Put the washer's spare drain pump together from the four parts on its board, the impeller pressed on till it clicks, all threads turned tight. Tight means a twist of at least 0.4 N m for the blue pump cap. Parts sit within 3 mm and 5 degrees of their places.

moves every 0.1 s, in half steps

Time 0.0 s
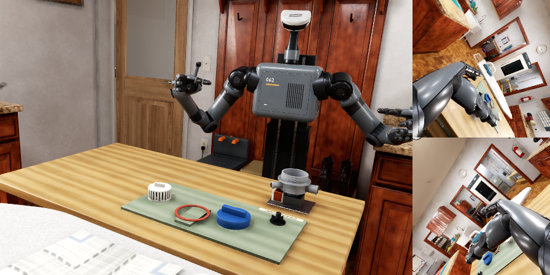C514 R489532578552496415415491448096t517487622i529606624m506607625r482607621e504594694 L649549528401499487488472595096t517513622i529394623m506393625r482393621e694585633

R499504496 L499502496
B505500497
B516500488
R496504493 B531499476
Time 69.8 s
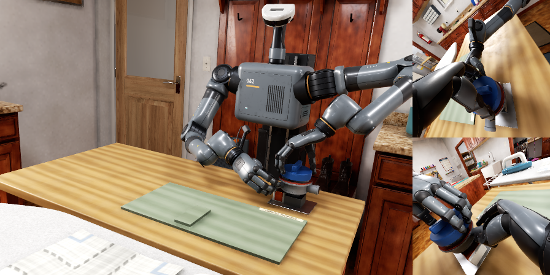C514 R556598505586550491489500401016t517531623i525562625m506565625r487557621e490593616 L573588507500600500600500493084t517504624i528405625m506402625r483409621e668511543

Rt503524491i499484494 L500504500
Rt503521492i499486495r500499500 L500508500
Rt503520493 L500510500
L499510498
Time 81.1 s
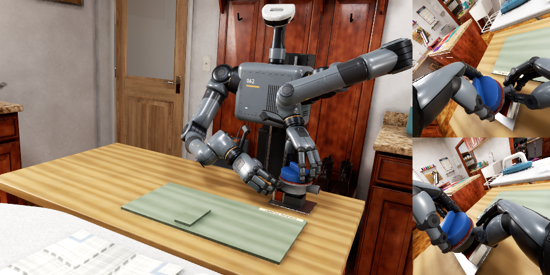C514 R556598505586550491490500401013t517533623i525561625m506564625r487556621e490593616 L572589506501600500468500595086t515505624i528402626m506402625r483405621e642501522

Rt505525490i499482492 Lt502483503i500508502
Rt505526489i498481492
Rt504520493i499485494m500491496
Rt504521492i499484494m500490496 Lt501487502i500506501m500505500
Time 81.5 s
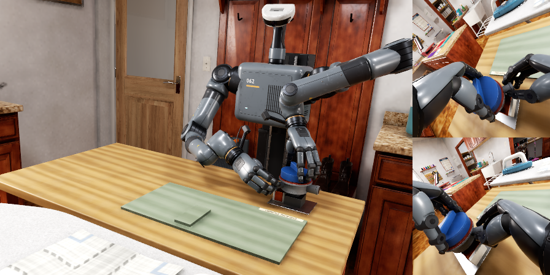C514 R556598505586550491489500401014t517533623i525561625m506564625r487556621e490593616 L572589506500600500473501596087t515506624i528402626m506402625r483405621e643501523

Rt504520493m500491496 Lt500495501i500502500m500502500
Rt504518494i499485495 Lt500501500i500499500m500499500r500499500
Lt500501500i500498500m500499500r500498500
Rt504521493i499485494 Lt500501500i500498500m500498500r500497500
Rt504524491i499483493m500490496 Lt500501500i500498499m500497500r500497500
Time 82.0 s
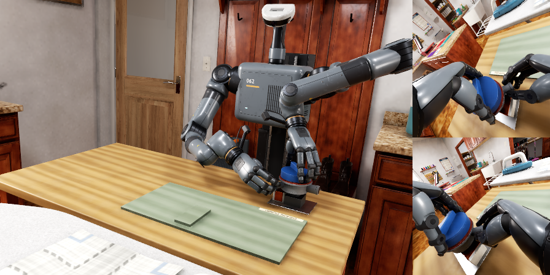C514 R556598505586550491490500401014t517532623i525561625m506564625r487556621e490593616 L572590506500600500472500596092t515509623i528400626m506401625r483403621e644501523

Rt505527489i498481492m500489495 Lt501503499i500497499m500493500r499494500
Rt505526490i499482493 Lt502504499i500496499r499493500
Rt504519493i499486494m500491496 Lt502503499i500496499m500496500r499493500
Li500497499m500498500
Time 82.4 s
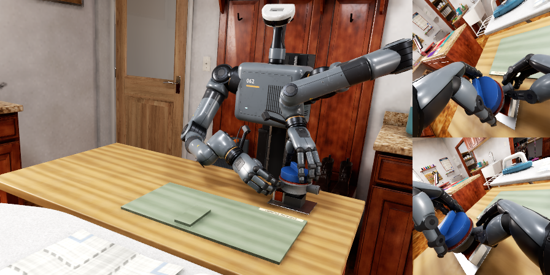C514 R556598505586550491490500401014t517532623i525561625m506564625r487556621e490593616 L572590506500600500472500596096t516513622i529396624m506394625r482395621e643501523

L500502500500496500500
Rt504522492i499484494 L500502500500476500500
Rt504525490i499482493m500490495 L500502500500452500500
Rt504524491i499483494m500490496 L500502500500426500500
